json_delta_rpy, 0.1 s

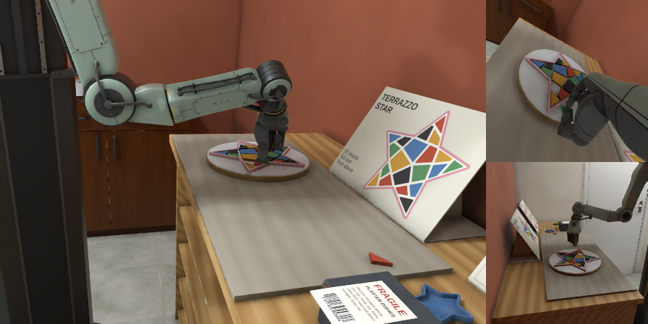R 294 437 65, 1 -1 -100, -47 88 -1, 7, tips 22 37 129, 24 73 131, 8 54 76, -14 52 68. Base. Camera 854 -368 409, -58 74 -34, 77 63 7

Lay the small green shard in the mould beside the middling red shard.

{"arm": {"position": {"x": -18.7, "y": 9.4, "z": -1.3}, "rotation": {"roll": 0.4, "pitch": 0.1, "yaw": -2.9}, "grip": 0.00}}
